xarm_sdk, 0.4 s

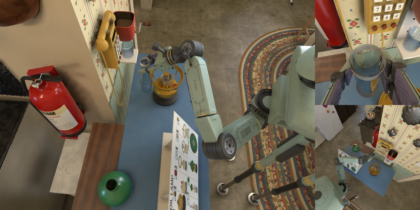R 781 42 392, 77 5 -64, 6 -100 -1, 42. Base. Camera 518 610 1153, 16 -46 -87, -94 -34 0
arm.set_servo_cartesian([781.0, 41.8, 392.2, -178.7, -50.1, 2.2])
arm.set_gripper_position(300)
base.move(0.0, 0.0, 0.0)

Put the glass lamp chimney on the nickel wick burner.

arm.set_servo_cartesian([739.2, -44.8, 414.5, -179.5, -50.1, 0.0])
arm.set_gripper_position(216)
